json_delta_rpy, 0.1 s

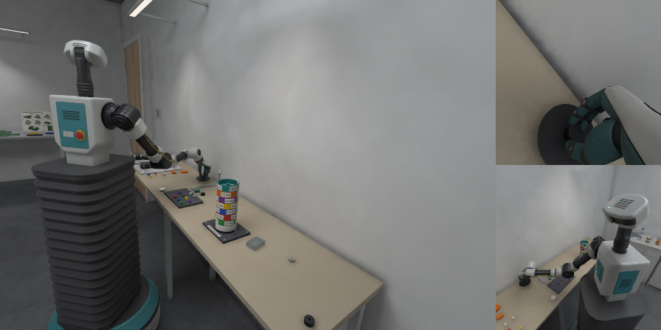R 621 -359 42, 0 0 -100, 91 -41 0, 18, tips 15 29 124, 24 62 125, 7 61 125, -10 41 61, -21 40 55. Base. Camera -1018 -897 609, 96 12 -26, 14 -99 7

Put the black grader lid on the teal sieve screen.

{"arm": {"position": {"x": 0.4, "y": 2.7, "z": 18.9}, "rotation": {"roll": 0.1, "pitch": 0.0, "yaw": 1.0}, "grip": 0.03, "ring": {"ring_x": 0.1, "ring_y": -0.1, "ring_z": -1.4}, "little": {"little_x": 0.1, "little_y": -0.2, "little_z": -1.1}}}
